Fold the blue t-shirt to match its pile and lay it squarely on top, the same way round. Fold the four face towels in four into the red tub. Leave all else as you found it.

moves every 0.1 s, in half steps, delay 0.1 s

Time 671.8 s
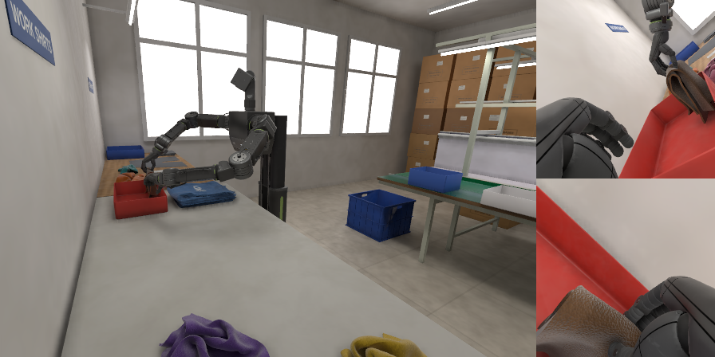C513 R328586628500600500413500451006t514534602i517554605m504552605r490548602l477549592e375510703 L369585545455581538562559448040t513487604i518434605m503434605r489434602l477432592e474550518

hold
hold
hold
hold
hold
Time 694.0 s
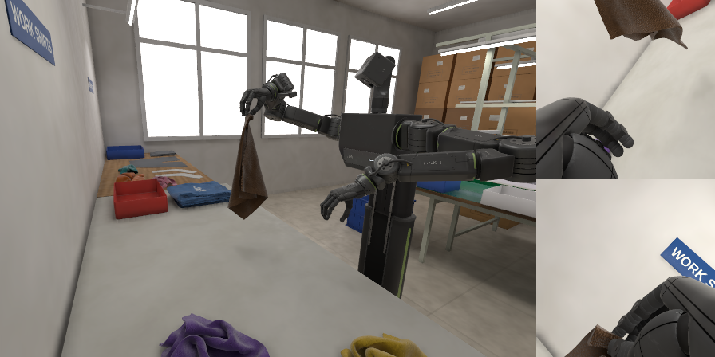C513 R485498468465587465438450439000t515537603i517549606m503547605r490541603l476543592e510492571 L551570431479598500598521499040t513487604i518434605m503434605r489434602l477432592e651519401

hold
hold
hold
hold
hold
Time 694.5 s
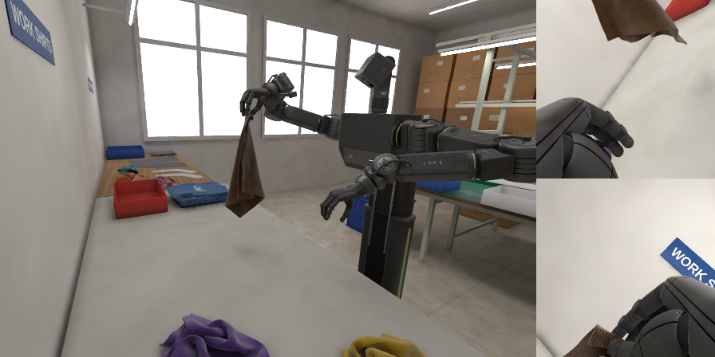C513 R484498468465587465438450439000t515537603i517549606m503547605r490541603l476543592e510492571 L551570431479598500598521499040t513487604i518434605m503434605r489434602l477432592e651519401

hold
hold
hold
hold
hold
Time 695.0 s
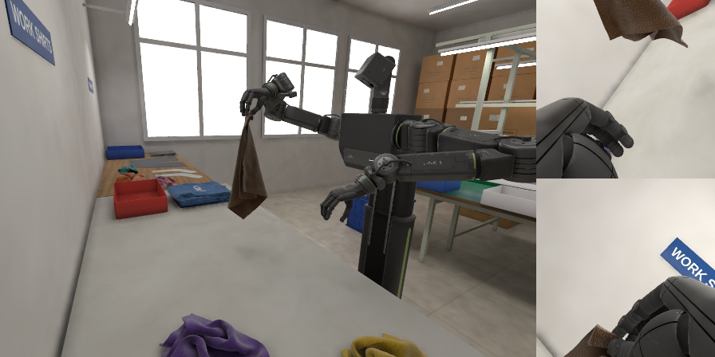C513 R484498468465587465438450439000t515537603i517549606m503547605r490541603l476543592e510492571 L551570431479598500598521499040t513487604i518434605m503434605r489434602l477432592e651519401

hold
hold
hold
hold
hold
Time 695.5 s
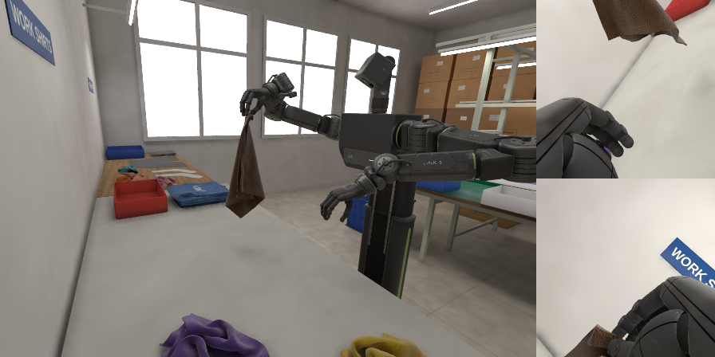C513 R484498468465587465438450439000t515537603i517549606m503547605r490541603l476543592e510492571 L551570431479598500598521499040t513487604i518434605m503434605r489434602l477432592e651519401

hold
hold
hold
hold
hold
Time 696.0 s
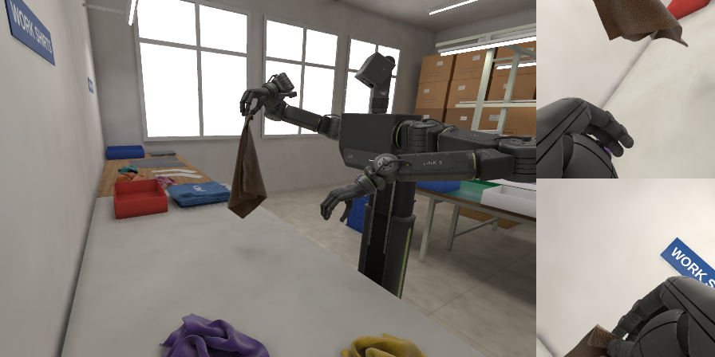C513 R484498468465587465438450439000t515537603i517549606m503547605r490541603l476543592e510492571 L551570431479598500598521499040t513487604i518434605m503434605r489434602l477432592e651519401

hold
hold
hold
hold
hold
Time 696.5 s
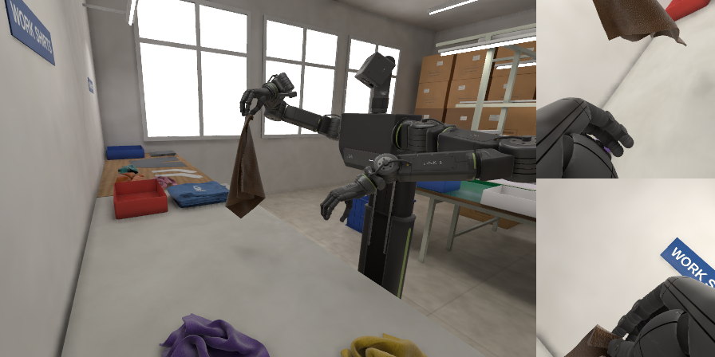C513 R484498468465587465438450439000t515537603i517549606m503547605r490541603l476543592e510492571 L551570431479598500598521499040t513487604i518434605m503434605r489434602l477432592e651519401

hold
hold
hold
hold
hold
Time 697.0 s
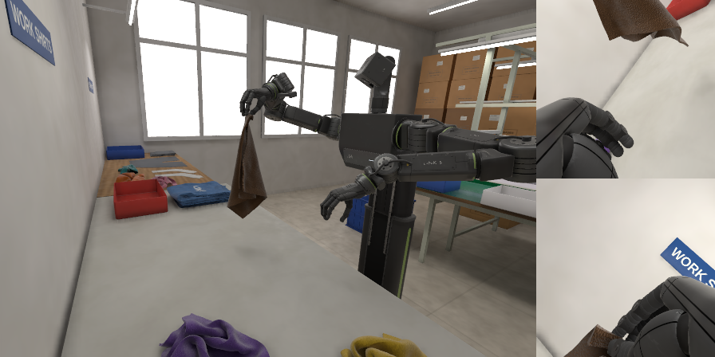C513 R484498468465587465438450439000t515537603i517549606m503547605r490541603l476543592e510492571 L551570431479598500598521499040t513487604i518434605m503434605r489434602l477432592e651519401

hold
hold
hold
hold
hold
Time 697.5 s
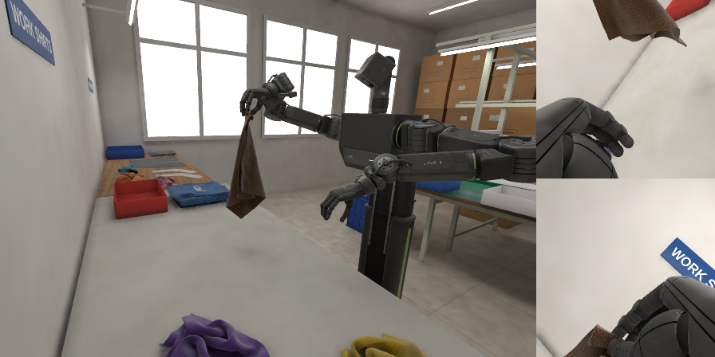C513 R484498468465587465438450439000t515537603i517549606m503547605r490541603l476543592e510492571 L551570431479598500598521499040t513487604i518434605m503434605r489434602l477432592e651519401

hold
hold
hold
hold
hold
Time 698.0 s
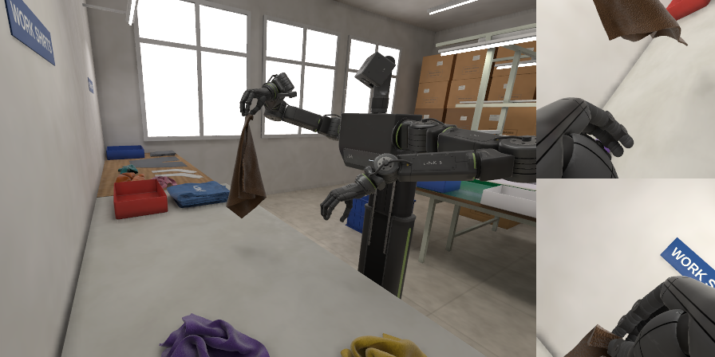C513 R484498468465587465438450439000t515537603i517549606m503547605r490541603l476543592e510492571 L551570431479598500598521499040t513487604i518434605m503434605r489434602l477432592e651519401

hold
hold
hold
hold
hold
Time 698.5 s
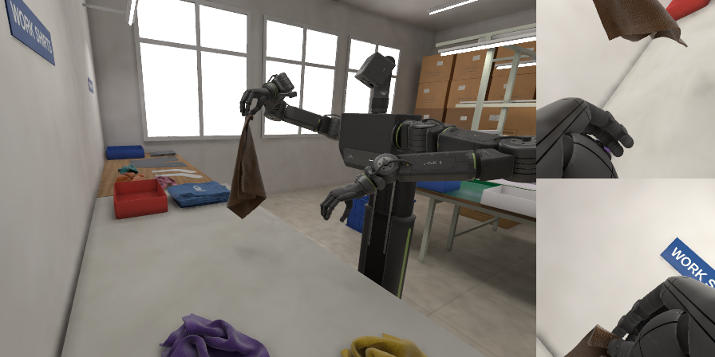C513 R484498468465587465438450439000t515537603i517549606m503547605r490541603l476543592e510492571 L551570431479598500598521499040t513487604i518434605m503434605r489434602l477432592e651519401

hold
hold
hold
hold
hold
hold
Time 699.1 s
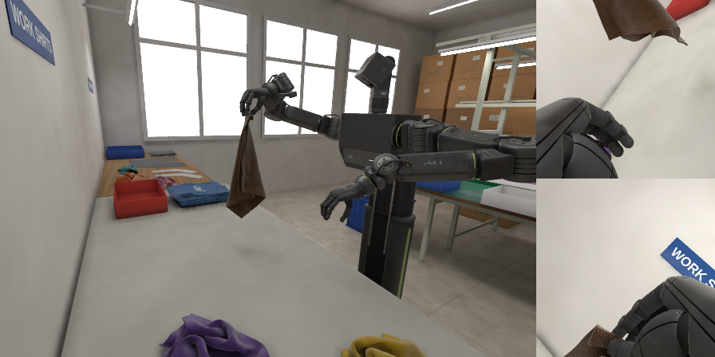C513 R484498468465587465438450439000t515537603i517549606m503547605r490541603l476543592e510492571 L551570431479598500598521499040t513487604i518434605m503434605r489434602l477432592e651519401

hold
hold
hold
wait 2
R500504503 L500500506511492505500
R500510503 L497502509521482512500t500501500l500499500
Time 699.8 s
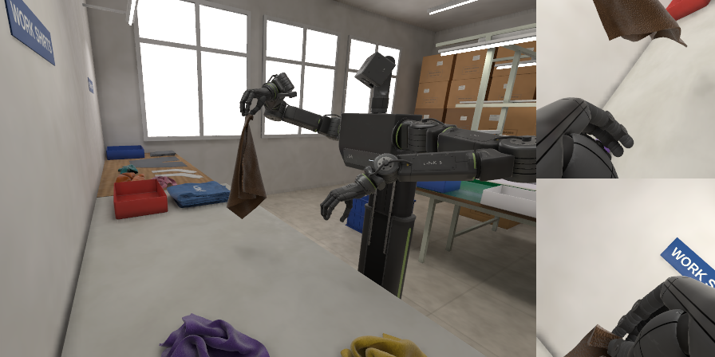C513 R484498468465587465438450439000t515537603i517549606m503547605r490541603l476543592e510492571 L551570431479598500598521500040t513487604i518434605m503434605r489434602l477432592e651519401

R500514503 L497506511531476516500
R500514503 L497506514534474519500
R500514503 L497506514534474519500
R500514503 L497506514534472519500i500499500m500499500r500499500
R500516503 L497508511534472519500
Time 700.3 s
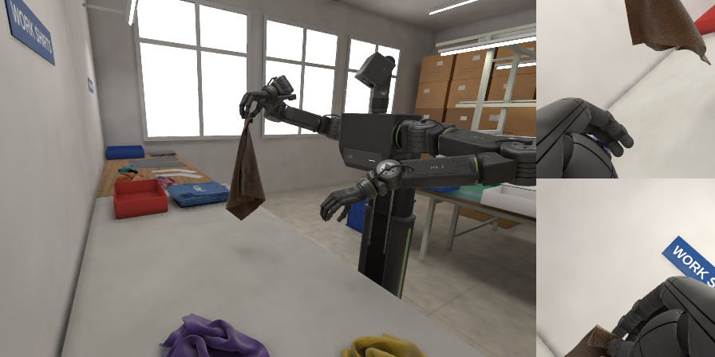C513 R484501468465587465438450439000t515537603i517549606m503547605r490541603l476543592e509494572 L550571434465592518592530524041t513487604i518434605m503434605r489434602l477432592e654522402

R500516503 L497508511537472519500
R500516503 L497508514537474519500
R500514503 L497508514537474519500t500501500l500499500
R500514503 L496506516534472519500
R499514501 L497506514534472519500i500499500r500499500
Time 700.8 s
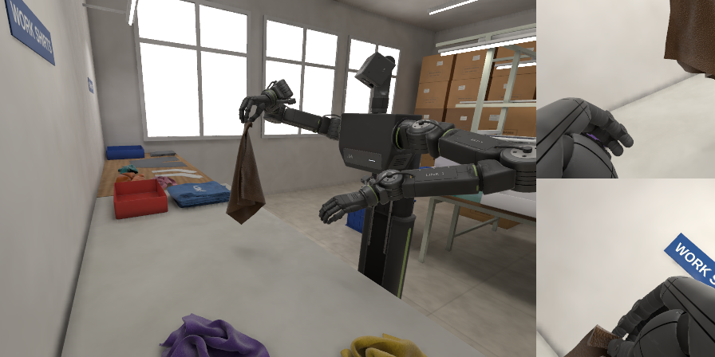C513 R484504468465587465438450439000t515537603i517549606m503547605r490541603l476543592e509495572 L548573437449580532581532548042t513488604i518434605m503433605r489433602l477431592e655526403

R500516500 L496506516534472519500
R501516501 L498508517536472520500
R501516501 L498508517536472520500
R500514503 L499508516536472520500m500499500
R500514503 L498508517536474518500e486534506
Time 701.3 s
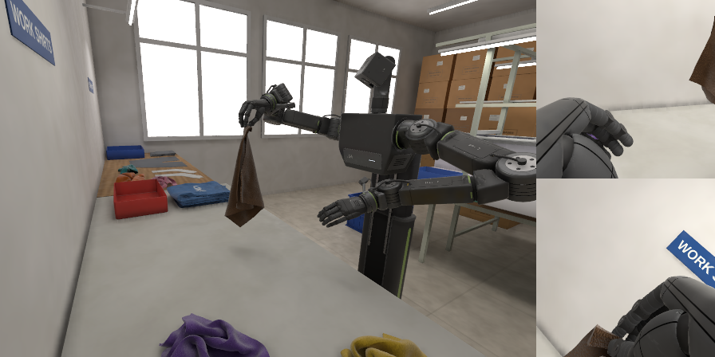C513 R483508468465587465438450439000t515537603i517549606m503547605r490541603l476543592e508497572 L547574439434565538567528569043t513488604i518433605m503433605r489432602l477431592e655533404

R500514503 L496510516536472518500t500501500l500499500
R500516503 L496510516536472518500
R499516501 L496510516534472519500i500499500r500499500
R499514501 L498510517534474519500
R500514503 L496508518534474519500
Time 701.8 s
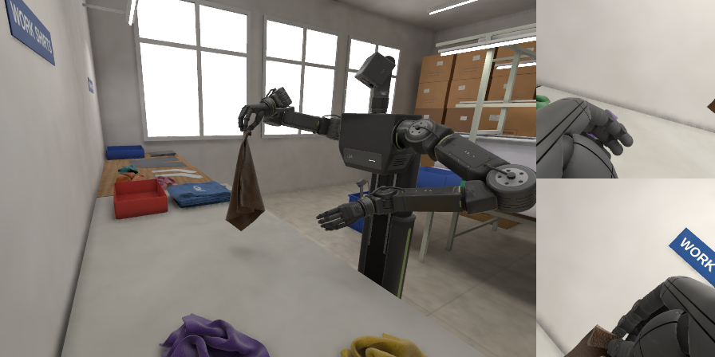C513 R483511468465587465438450439000t515537603i517549606m503547605r490541603l476543592e508499572 L546576442418544537547515587044t513489604i518432605m503432605r489432602l477430592e652541406

R500514503 L496508518534472519500e491564527
R501514501 L498508517533474518500e495568534
R501510501 L499508513524480512500e501554528
hold
hold
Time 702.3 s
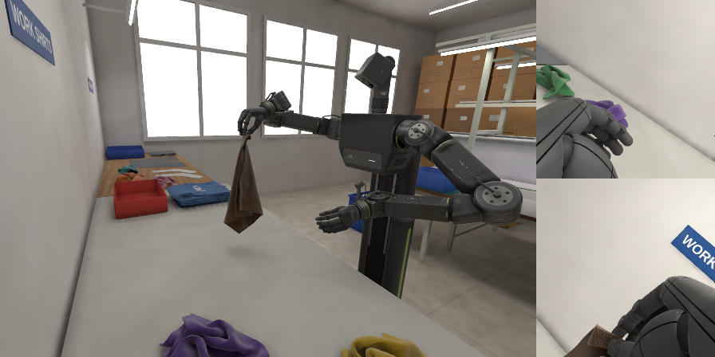C513 R483514468465587465438450439000t515537603i517549606m503547605r490541603l476543592e508501572 L545577445409529531533501594045t513489604i518432605m503432605r489431602l477430592e651552411

hold
L501498501
hold
hold
hold
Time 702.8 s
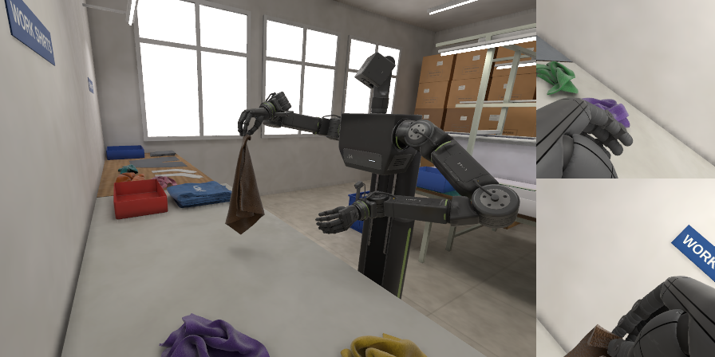C513 R483514468465587465438450439000t515537603i517549606m503547605r490541603l476543592e508501572 L545577445409528530532500595045t513489604i518432605m503432605r489431602l477430592e651552412

hold
hold
hold
hold
hold
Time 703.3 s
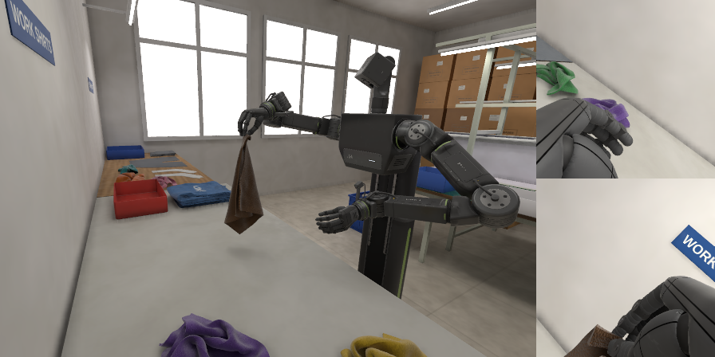C513 R483514468465587465438450439000t515537603i517549606m503547605r490541603l476543592e508501572 L545577445409528530532500595045t513489604i518432605m503432605r489431602l477430592e651552412

hold
R506498503499490501500 L500496500
R510498501499478501500e502500518 L497494500i500501500r500501500l500501500e502504504
R511498500500468500500 L496492499e502506504
R514500500500464500500 L494492500499502499500t500499500e503506506
R514500500500462500500 L496492499m500501500e502506504
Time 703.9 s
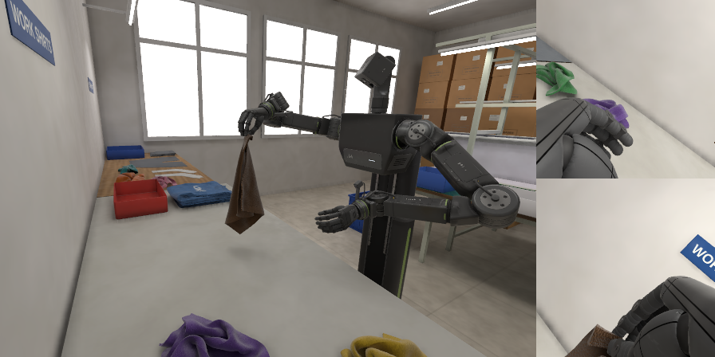C513 R484514467470587460448450431000t515537603i517549606m503546605r490541603l476543592e508501576 L544576444409528531532500595044t513489604i518433605m503432605r489432602l477431592e651553412

R514500500500462500500 L494490497r500501500l500501500e502506504
R514500497500462500500 L494490497500500497500t500494500i500503500m500502500e502508504
R513500498500464500500 L494490497t500499500i500501500r500501500e502508504
R513500498500464500500 L494490497500500497500t500495500i500503500m500502500r500501500e502508504
R513498498500464500500 L494492497t500501500i500501500m500501500r500501500l500501500e502506504
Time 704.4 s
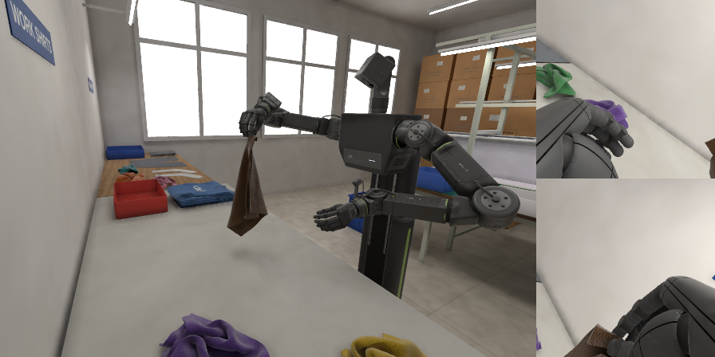C513 R487515466481587454468451419000t515537603i517549606m503546605r490541603l476543592e508501579 L542574444410530531533500595039t513486604i518434605m503434605r489433602l477432592e652554413

R516498498499462499500 L494492497499502499500e502506504
R514498497499462499500 L496492499r500501500e502506504
R514500497497462500500 L496490499499502499500e502508504
R514498497499464501500 L496490499m500501500r500501500l500501500e500508506
R514500497500464500500 L496490496499500499500
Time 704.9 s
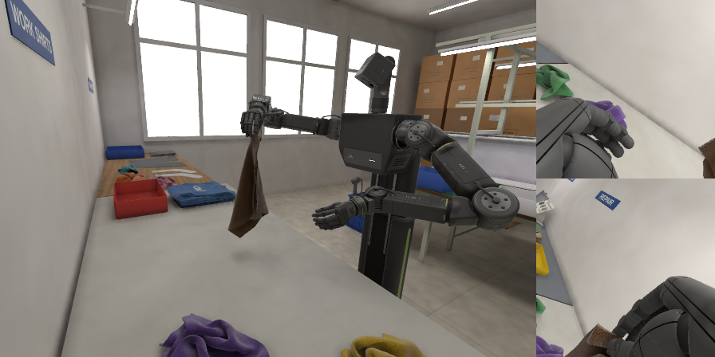C513 R490515465495587450492450414000t516537603i517549606m503546605r490541603l476543592e508504578 L541573443410531532534500594039t513486604i518435605m503435605r489434602l476433592e652555414

R514500497500464500500 L496492496500500497500t500499500r500501500
R514500497500462500500 L496492496i500501500
R514500497500462500500 L494490497i500501500r500501500l500501500
R515500495499462501500 L494490497499502499500t500495500i500503500m500502500
R517500497499462501500 L494490497t500499500i500501500m500501500r500501500
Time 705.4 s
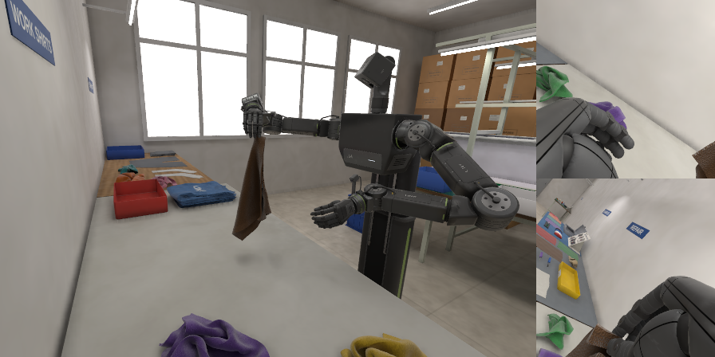C513 R493515464508587451514450414000t516537603i517549606m503545605r490541603l476543592e507510573 L539571442411532532534500594035t513484605i518437605m503437605r489435602l476434592e651555413

R517500497499462501500 L496492499499502499500t500495500i500502500m500502500
R514500497500462500500 L496490499t500501500i500500501m500501500r500501500l500501500
R514500497500464500500 L496490499499500499500i500500501r500501500
R514500497500466500500 L494490497499500499500i500499500
R511500497500474500500 Li500500499
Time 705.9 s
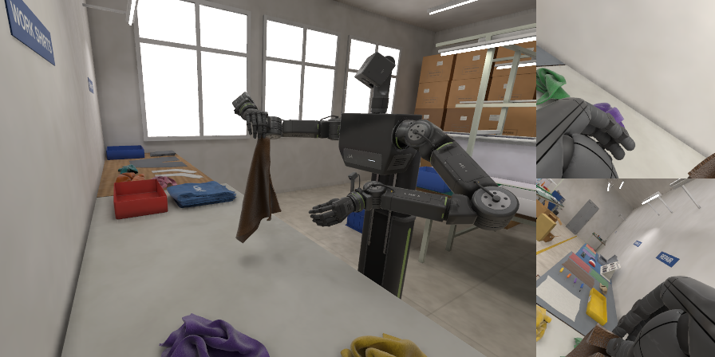C513 R496515463519587454534450420000t516537603i517549606m503545604r490541603l476543592e507514564 L538570441412534532535500594034t513484605i518437606m503438605r490437602l476435592e650554413

Lm500499500
R504498501
hold
hold
hold
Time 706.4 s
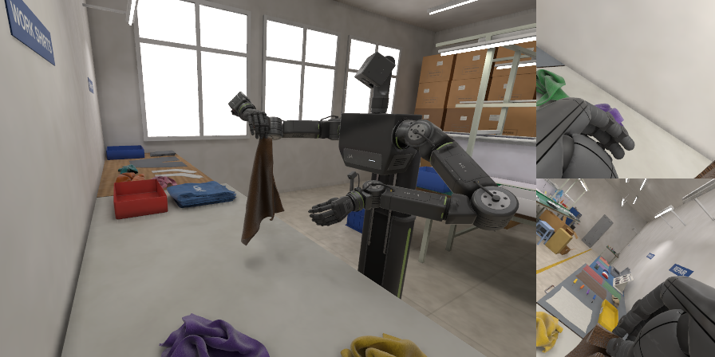C513 R497515463522587455539450423000t516537603i517549606m503545604r490541603l476543592e507514561 L538569441412534533535500594035t513484605i518437605m503437605r490437602l476435592e650554413

hold
hold
hold
hold
hold
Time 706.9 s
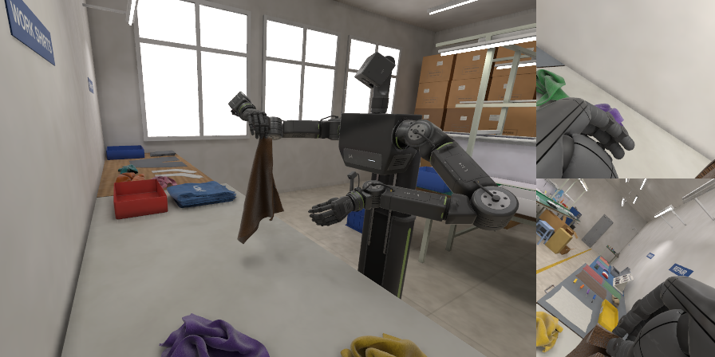C513 R497515463522587455539450423000t516537603i517549606m503545604r490541603l476543592e507514561 L538569441412534533535500594035t513484605i518437605m503437605r490437602l476435592e650554413

hold
hold
hold
hold
hold
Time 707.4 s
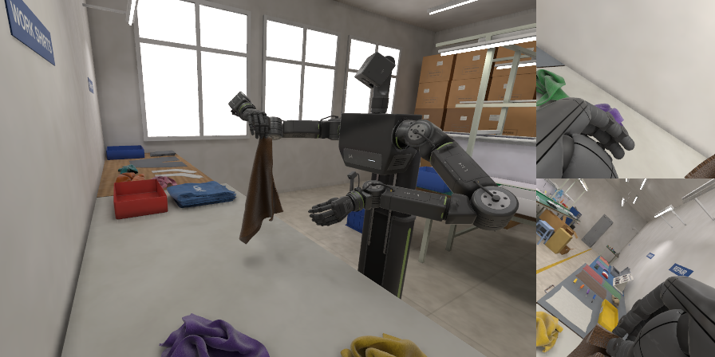C513 R497515463522587455539450423000t516537603i517549606m503545604r490541603l476543592e507514561 L538569441412534533535500594035t513484605i518437605m503437605r490437602l476435592e650554413

hold
hold
hold
hold
hold
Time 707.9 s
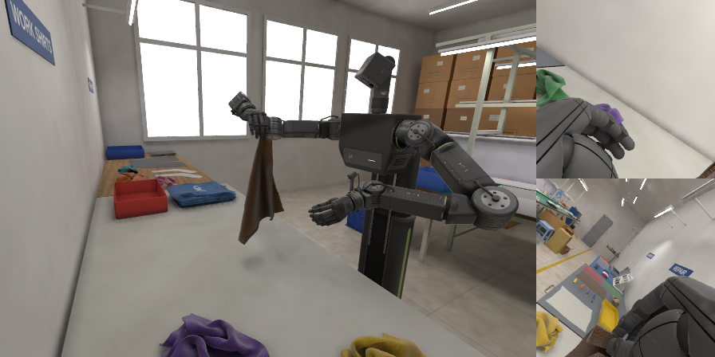C513 R497515463522587455539450423000t516537603i517549606m503545604r490541603l476543592e507514561 L538569441412534533535500594035t513484605i518437605m503437605r490437602l476435592e650554413

hold
hold
hold
hold
hold
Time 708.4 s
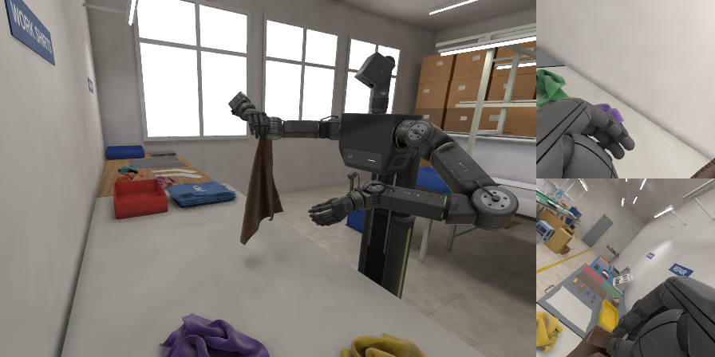C513 R497515463522587455539450423000t516537603i517549606m503545604r490541603l476543592e507514561 L538569441412534533535500594035t513484605i518437605m503437605r490437602l476435592e650554413

hold
hold
hold
hold
hold
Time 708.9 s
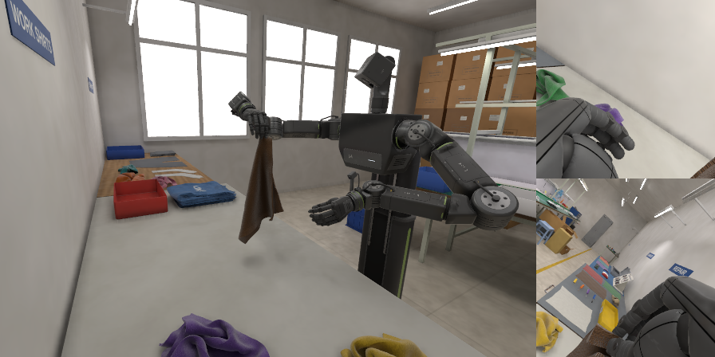C513 R497515463522587455539450423000t516537603i517549606m503545604r490541603l476543592e507514561 L538569441412534533535500594035t513484605i518437605m503437605r490437602l476435592e650554413

hold
hold
hold
hold
hold
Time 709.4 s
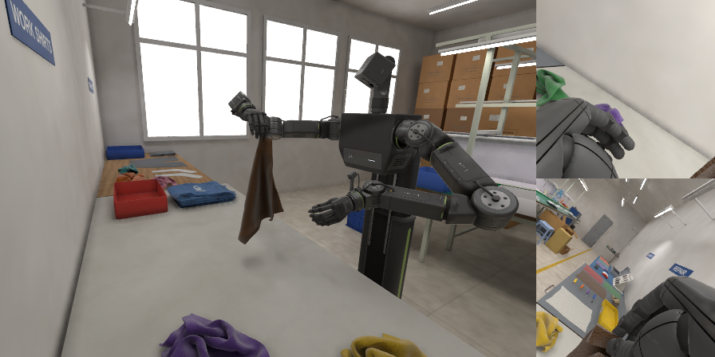C513 R497515463522587455539450423000t516537603i517549606m503545604r490541603l476543592e507514561 L538569441412534533535500594035t513484605i518437605m503437605r490437602l476435592e650554413

hold
hold
hold
hold
hold
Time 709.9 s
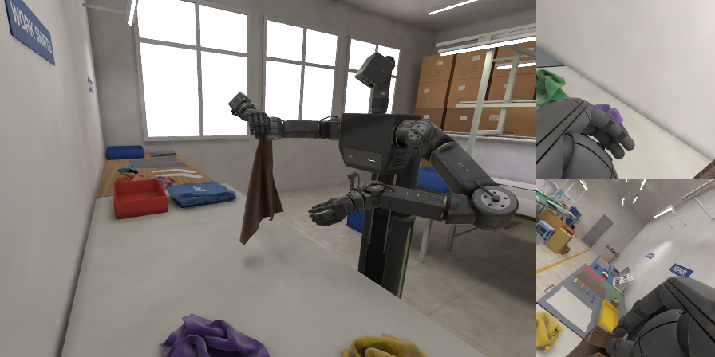C513 R497515463522587455539450423000t516537603i517549606m503545604r490541603l476543592e507514561 L538569441412534533535500594035t513484605i518437605m503437605r490437602l476435592e650554413

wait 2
L483494509500502500500
L464488515500504500500
L447484521
L440484522500504500500
L440484522500504500500
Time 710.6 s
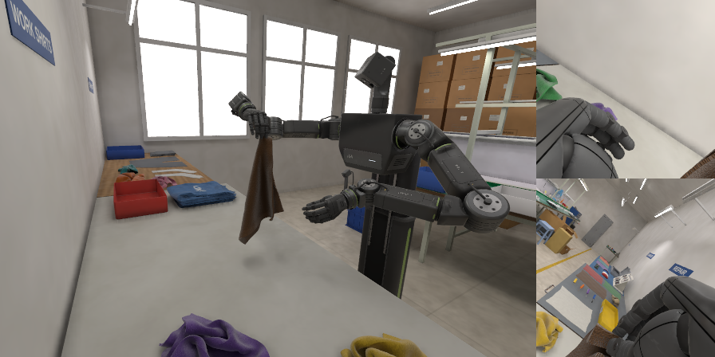C513 R497515463522587455539450423000t516537603i517549606m503545604r490541603l476543592e507514561 L529567444412534534537500593035t513484605i518437605m503437605r490437602l476435592e643558414

L442482522500504500500
L462486516
L479492510
hold
hold
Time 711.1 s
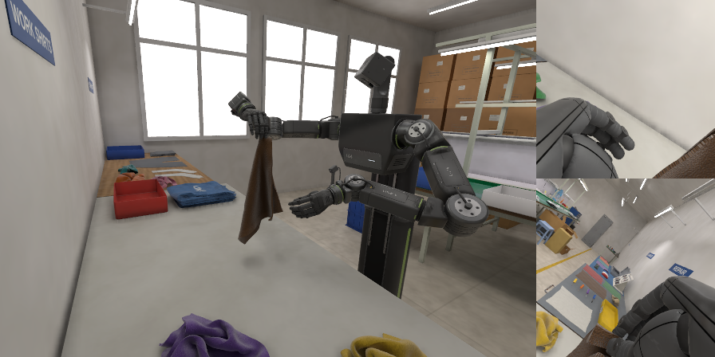C513 R497515463522587455539450423000t516537603i517549606m503545604r490541603l476543592e507514562 L523565446413534536538500593035t513484605i518437605m503437605r490437602l476435592e634561416

hold
hold
hold
hold
hold
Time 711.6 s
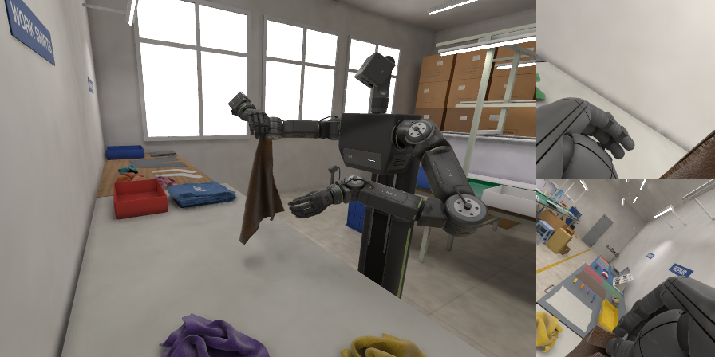C513 R497515463522587455539450423000t516537603i517549606m503545604r490541603l476543592e507514561 L523565446413534536538500593035t513484605i518437605m503437605r490437602l476435592e634561416

hold
hold
hold
hold
hold
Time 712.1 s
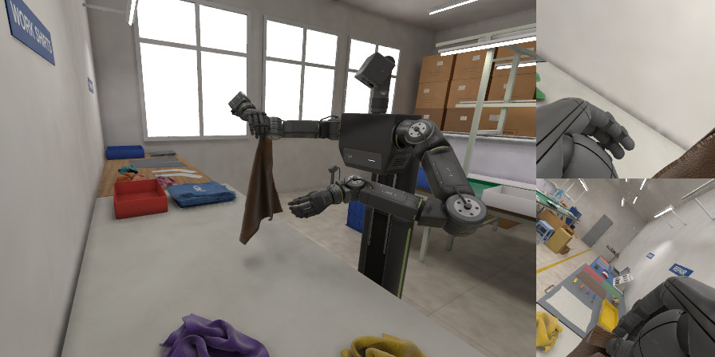C513 R497515463522587455539450423000t516537603i517549606m503545604r490541603l476543592e507514561 L523565446413534536538500593035t513484605i518437605m503437605r490437602l476435592e634561416

hold
hold
hold
hold
L496500499500512500500t500499500r500501500l501501500e503482486
L490502496501522501500t500494499i500502500m500502500r500502500l501502500
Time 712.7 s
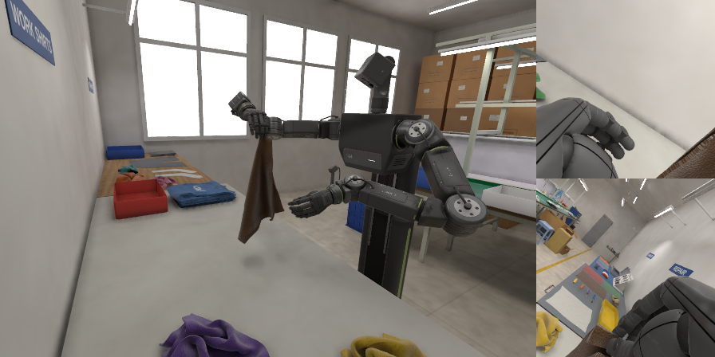C513 R497515463522587455539450423000t516537603i517549606m503545604r490541603l476543592e507514561 L523565446413534536538500592035t513484605i518437605m503437605r490437602l476435592e634561415

L486504495501530501500t500498500l500501500
L484506496501532501500t500496500r500502500l500503500
L483504500500534503500t501490498i500505499m500503499l500502500
L480506503502534504500t500499500i500500501m500501500r500502500l500503500
L479506508502534504500t500495499i500503500m500502500
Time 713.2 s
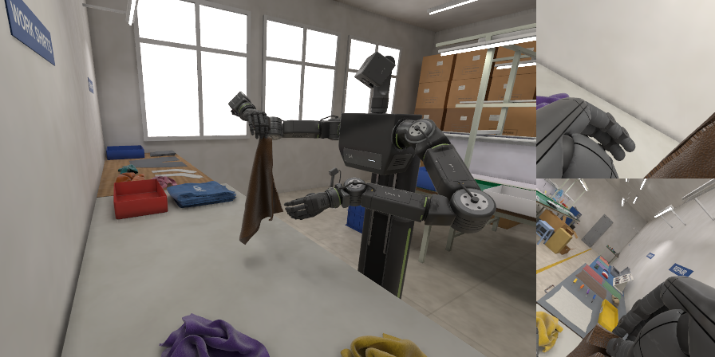C513 R497515463522587455539450423000t516537603i517549606m503545604r490541603l476543592e507514562 L520567446422532553556500583024t513477604i518441605m503440605r490439602l477438592e635555411

L479508508501532501500t499504501i500500501
L478508512501524501500i500501500
L478510517500516500500
L474512527
L472514535500506500500t500501500
